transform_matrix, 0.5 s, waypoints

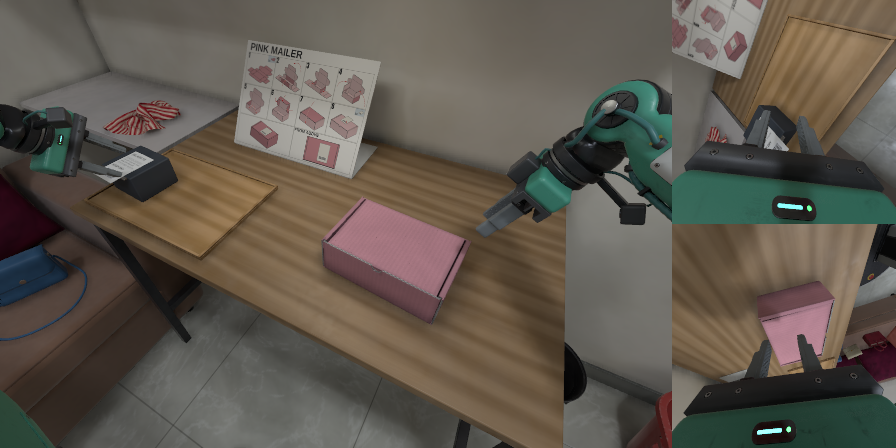R 669 -187 172, -9 44 -89, -99 3 11, 39. L 453 500 169, 67 -2 -74, -71 -33 -62, 40. Base. Camera 228 -169 523, 61 38 -70, 53 -85 0
right matrix: -0.074 -0.993 -0.091 0.669 -0.899 0.027 0.437 -0.187 -0.432 0.114 -0.895 0.172; gripper: 0.039
left matrix: 0.235 -0.705 0.669 0.453 -0.942 -0.335 -0.022 0.500 0.239 -0.625 -0.743 0.169; gripper: 0.040
base: 0.000 0.000 0.000

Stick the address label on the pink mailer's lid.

right matrix: -0.073 -0.993 -0.088 0.668 -0.902 0.028 0.430 -0.185 -0.425 0.111 -0.898 0.172; gripper: 0.019
left matrix: 0.001 -0.741 0.672 0.428 -1.000 -0.011 -0.011 0.614 0.016 -0.672 -0.741 0.139; gripper: 0.044
base: 0.000 0.000 -0.001
